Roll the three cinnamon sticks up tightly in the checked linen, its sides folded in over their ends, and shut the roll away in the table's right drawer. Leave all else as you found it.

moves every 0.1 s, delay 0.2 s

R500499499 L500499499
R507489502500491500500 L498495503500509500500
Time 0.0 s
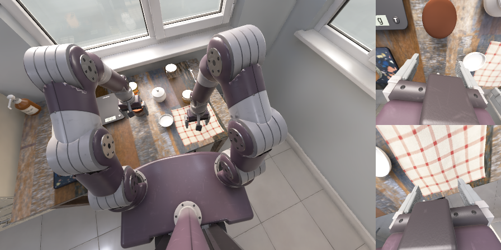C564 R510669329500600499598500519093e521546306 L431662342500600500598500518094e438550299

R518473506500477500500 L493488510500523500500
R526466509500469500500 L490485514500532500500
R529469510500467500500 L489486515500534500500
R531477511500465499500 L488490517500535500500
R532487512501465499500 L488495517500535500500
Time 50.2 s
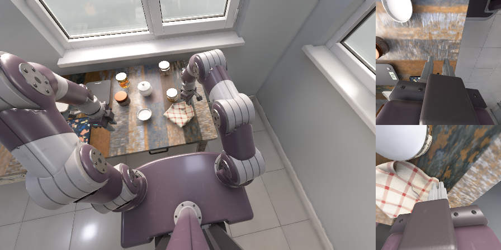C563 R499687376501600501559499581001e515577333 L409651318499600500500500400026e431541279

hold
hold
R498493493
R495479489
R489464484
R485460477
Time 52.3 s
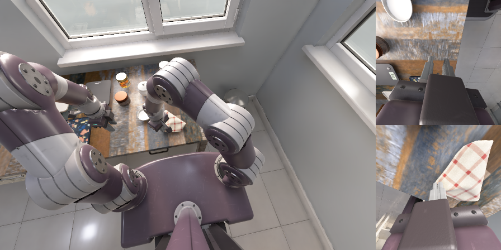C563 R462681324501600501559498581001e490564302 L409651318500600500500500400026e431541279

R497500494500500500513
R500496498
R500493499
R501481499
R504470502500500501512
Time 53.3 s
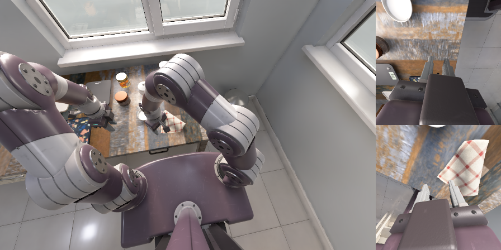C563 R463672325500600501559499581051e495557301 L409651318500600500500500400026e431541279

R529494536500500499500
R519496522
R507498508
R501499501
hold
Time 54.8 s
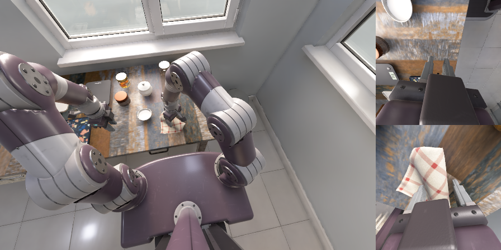C563 R478686343500600500559500581068e500568316 L409651318500600500500500400026e431541279

R498499501500500500460
R498499501500500500466
R499500501501500500490
R499500501501500500490
R499500501500500500490
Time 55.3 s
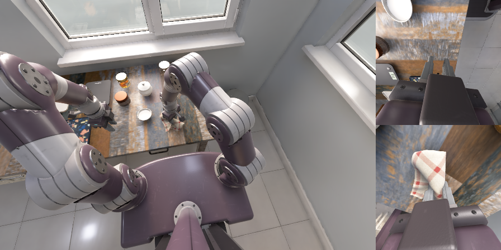C564 R477686344501600500559500581022e500569317 L409651318500600500500500400026e431541279

R500499502500500501490
R501497501
R501488500500500500500
R501478499500499500500
R501470498500493500500
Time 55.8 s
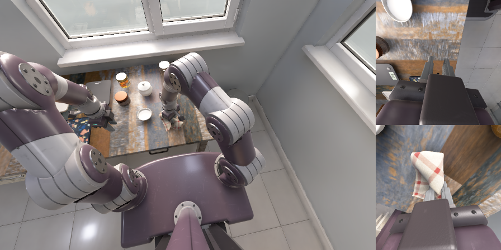C564 R476686344500600500559500581017e499568316 L409651318500600500500500400026e431541279

R501465499500486500500
R501462499500481499500
R501461500500479499500
R501460499500478500500
R501463499500480500500
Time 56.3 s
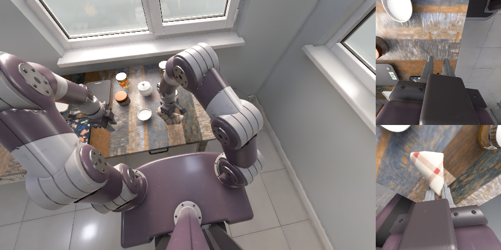C564 R476670344500600500543500590017e504558311 L409651318500600500500500400026e431541279

R501477499500488500500
hold
hold
hold
R501499499500500500500
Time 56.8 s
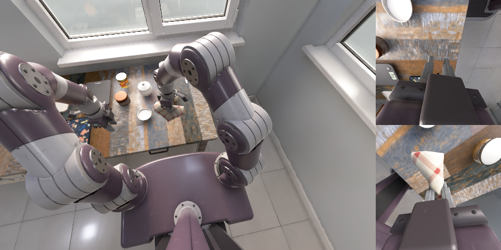C563 R476656344500600501517500599017e509550306 L409651318500600500500500400026e431541279

hold
hold
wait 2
B499500500
B498500500
B496501500
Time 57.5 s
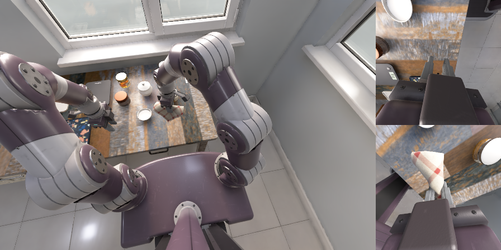C564 R476656344500600500517500599017e509550305 L409651318500600500500500400026e431541278

B494501500
B493501500
B492501500
B491501500
B490501500
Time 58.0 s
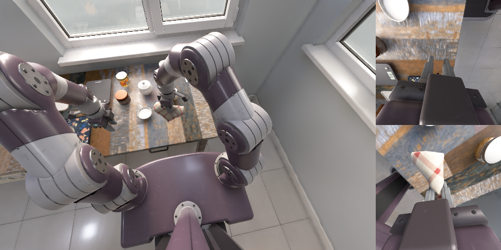C563 R476656344500600500517500599017e509550306 L409651318500600500500500400026e431541279

B490501500
B490501500
B490501500
B491501500
B491501499
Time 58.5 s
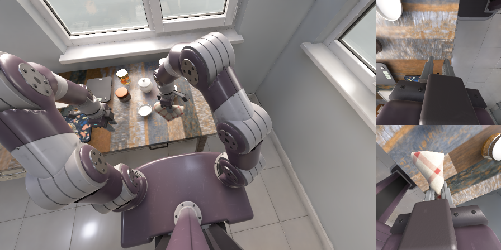C563 R476656344500600500517500599017e509550306 L409651318500600500500500400026e431541279

B492501499
B493501500
B495501500
B496500500
hold
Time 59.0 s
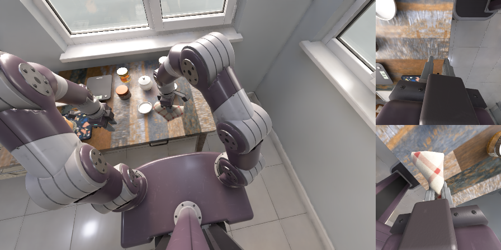C563 R476656344500600500517500599017e508550306 L409651318500600500500500400026e431541279

B498500500
B493501500
B482502500
B471504500
B461505499
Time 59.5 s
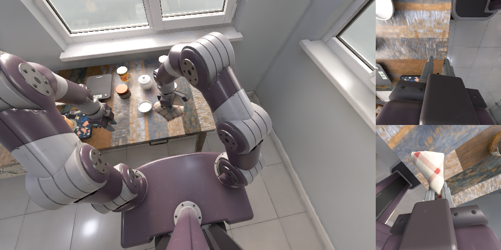C564 R476656344500600500517500599017e509550305 L409651317500600500500500400026e431541278

B452506499
B445506499
B439507500
B436508500
B435508499
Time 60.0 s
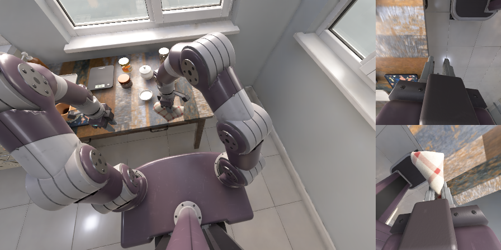C564 R476656344500600500517500599017e508550308 L409651317500600500500500400026e431541281

B434508499
B437507499
B441507499
B447506499
B455506500
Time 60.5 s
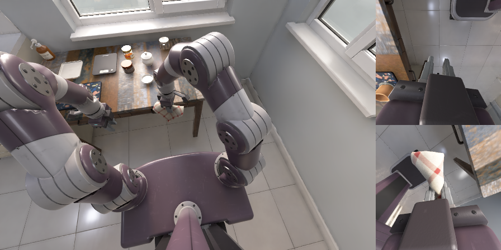C563 R476656345500600501517499599017e508550306 L409651318500600500500500400026e431541279

B464504500
B474503500
B485502500
hold
hold
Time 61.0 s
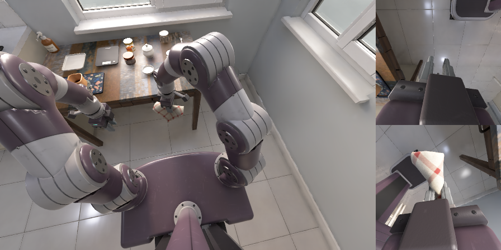C563 R476655345500600501517499599017e508550307 L409651319499600500500500400026e431541280

hold
hold
hold
hold
hold
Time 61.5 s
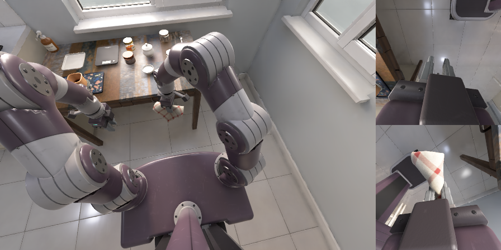C564 R476656344500600500517500599017e509550305 L409651318500600500500500400026e431541278

hold
hold
hold
R504501509502497500500 L509510513506501502503
R507504520504494500500 L516521528511502505504
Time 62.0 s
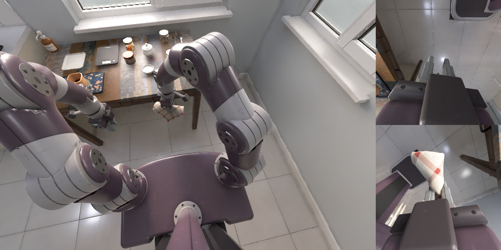C564 R476656344500600500517500599017e509550305 L409651318500600500500500400026e431541279

R508506525505493500500 L520524533513501505500
R508505525506494500500 L520523534514501504500
R508505524506494500500 L520524533515501503500
R507504523506493500500 L520523532515501503505
R507504523506493500500 L521523533515500502500
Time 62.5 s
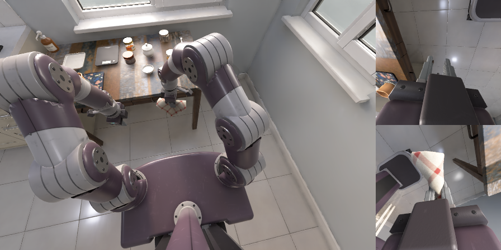C564 R479659357499600509505492599017e509553311 L418664335492597522497522403030e434548289

R507505524505493500500 L522523534516499501500
R507505524505493500500 L523523534516499500500
R507504524506494500500 L522523533516499498504
R507504523506494500500 L522523532516499497500
R507505523505493500500 L521522532516499497500
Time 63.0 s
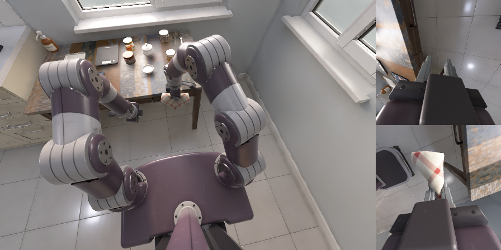C564 R483662370497598518492482598017e511557316 L428677353491587548498548412039e438561302

R507505524505493500500 L521522533515499497500
R507504522505494500500 L522522533515499496504
R505502513504496500500 L522523532516499495500
L521522531516499494500
R500498499 L521522531515499493500
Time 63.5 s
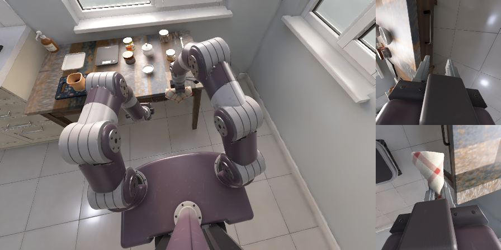C564 R486665381495597525482474595016e512562321 L439690372495572570504570429043e444581313

L520520529514500493500
L513512518509500496500
L505503505504500499503
hold
hold
